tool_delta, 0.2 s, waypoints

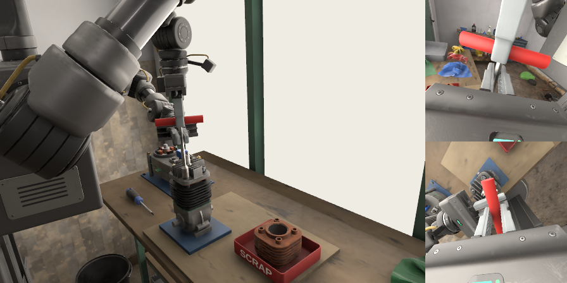R -95 199 757, 0 100 0, 7 0 -100, 19. L -93 243 744, 25 0 -97, -97 0 -25, 10. Base. Camera 565, -2 32 95, 100 6 0

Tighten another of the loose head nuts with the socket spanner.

R500501500500500567482 L501499498500500500499 B500500500
